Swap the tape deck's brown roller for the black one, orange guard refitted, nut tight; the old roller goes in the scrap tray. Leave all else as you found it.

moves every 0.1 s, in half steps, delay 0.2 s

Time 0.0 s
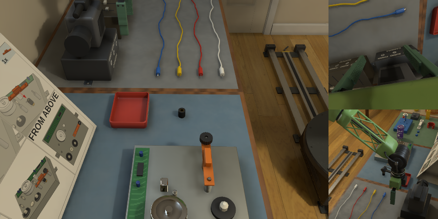C545 R472607444500600500497500400104e574489447

hold
B500503500
B500510500
B500520500
B500529500
B500538500
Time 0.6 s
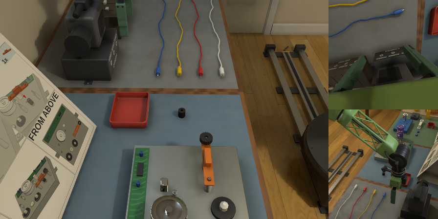C545 R472607439500600500497500400104e574489443

B500546500
B500552500
B500557500
B500561500
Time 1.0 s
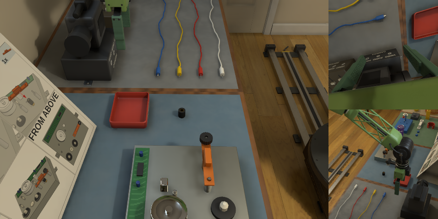C545 R472607420500600500497500400104e573489423

B500563500
B500563500
B500561500
B500559500
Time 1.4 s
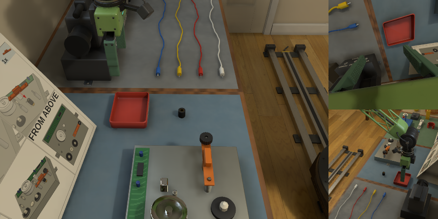C545 R471607392500600500497500400104e573489396

B500555500
B500549499
B500542500
B500535500
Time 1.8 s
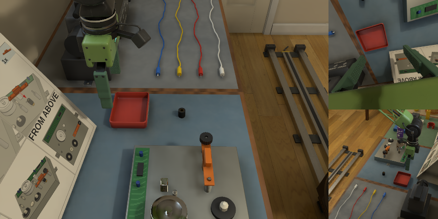C545 R470607368500600500497500400104e572489371

B500526500
B500517500
hold
hold
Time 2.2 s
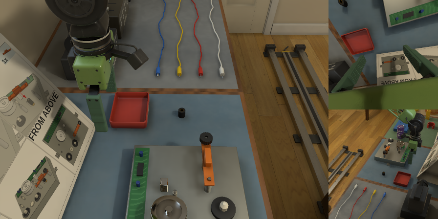C545 R470607356500600500497500400104e572489359

hold
hold
hold
hold
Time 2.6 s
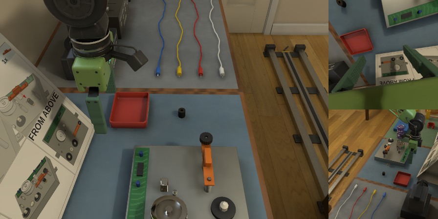C545 R470607356500600500497500400104e572489359

R525498496500534500460
R548496489500568500460
R559492487500580500460
R557500486500580500460
R558500489500580500460
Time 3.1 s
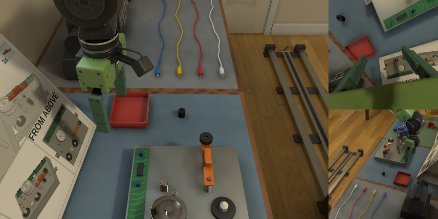C545 R477606354500600500465500406083e577483358

R558498489500578500472
R556500488500578498500
R557500486500576498500
R556502488500576500500
